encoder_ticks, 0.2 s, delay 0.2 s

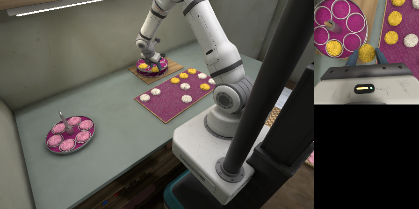R joints -3 36 105 -40 39 -73, 617 -61 904, 13 -40 -91, -95 -30 0, 53. Torso joints 500. Base. Camera -183 499 1469, 61 -42 -67, -60 -80 -4
2013,2460,3239,1598,2496,1214,53,500,0,0,2048

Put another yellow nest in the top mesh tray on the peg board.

2047,2516,3127,1621,2485,1056,50,500,0,0,2048
